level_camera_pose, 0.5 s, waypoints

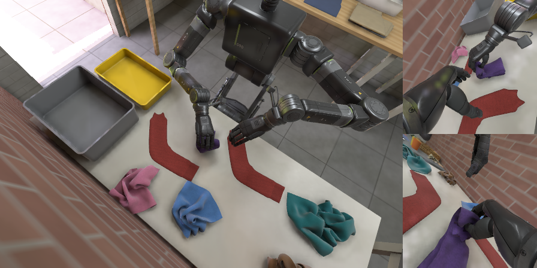R 90 817 331, 9 87 -49, 15 -50 -85, 1, tips 18 46 121, 23 63 126, 4 60 126, -13 54 122, -28 56 109. L 223 710 335, 0 100 0, 97 0 23, 89, tips 15 5 124, 21 -99 125, 3 -99 125, -12 -99 122, -27 -99 105. Base. Camera 892, 6 90 42, 100 -7 0
R522704333509587451515450415001t500500500i500500500m500500500r500500500l500500500 L556677334500600500597500523089t500500500i500500500m500500500r500500500l500500500 B500500500

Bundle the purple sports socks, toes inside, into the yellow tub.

R522708335509579439512438422000t501523487i497477491m501489495 L556678334500600500597500523089l500499500
